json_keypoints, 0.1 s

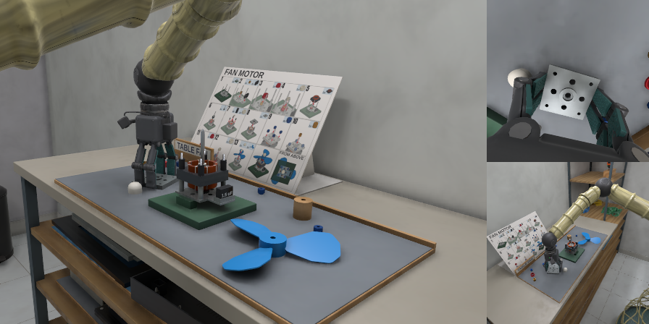R 784 29 26, 0 0 -100, 98 20 0, 79. Camera 52 -647 326, 83 50 -26, 52 -85 3
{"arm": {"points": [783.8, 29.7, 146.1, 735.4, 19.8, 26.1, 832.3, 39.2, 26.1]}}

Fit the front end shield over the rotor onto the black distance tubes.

{"arm": {"points": [783.3, 29.3, 152.4, 737.9, 19.9, 32.3, 829.1, 38.2, 32.5]}}
